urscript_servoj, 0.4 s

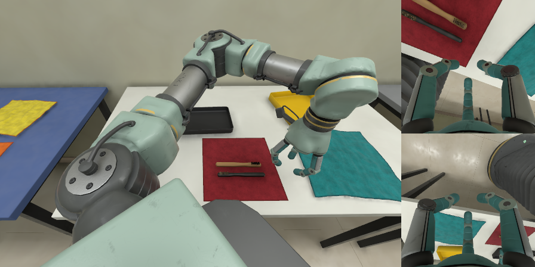R joints 92 45 -74 107 -133 134 67, 472 -234 150, 0 1 -100, -57 82 0, 40, tips 0 -28 147, 24 14 146, -24 14 146. L joints 99 32 -89 116 -117 112 65, 426 111 116, 0 0 -100, 95 31 0, 40, tips 0 28 146, 24 -14 147, -24 -14 146. Torso joints 263. Base. Head 52 46. Camera 75 63 499, 42 55 -72, 79 -61 0
servoj([1.6107, 0.7923, -1.2918, 1.8598, -2.3280, 2.3469, 1.1758]) # right
rq_move(184) # right
set_thumb([0.000, -0.028, 0.147]) # right
set_index([0.024, 0.014, 0.146]) # right
set_middle([-0.024, 0.014, 0.146]) # right
servoj([1.7289, 0.5578, -1.5516, 2.0165, -2.0504, 1.9590, 1.1367]) # left
rq_move(184) # left
set_thumb([0.000, 0.028, 0.146]) # left
set_index([0.024, -0.014, 0.147]) # left
set_middle([-0.024, -0.014, 0.146]) # left
set_torso([0.263])
set_base([0.000, 0.000, 0.0000])
set_head([0.9089, 0.8044])

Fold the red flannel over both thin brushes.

servoj([1.6112, 0.7934, -1.2905, 1.8642, -2.3277, 2.3481, 1.1782]) # right
rq_move(183) # right
set_index([0.024, 0.014, 0.147]) # right
set_middle([-0.025, 0.014, 0.147]) # right
servoj([1.7293, 0.5591, -1.5503, 2.0210, -2.0507, 1.9596, 1.1401]) # left
set_thumb([0.000, 0.029, 0.147]) # left
set_index([0.023, -0.014, 0.146]) # left
set_middle([-0.024, -0.013, 0.147]) # left
set_base([-0.006, -0.002, 0.0637])
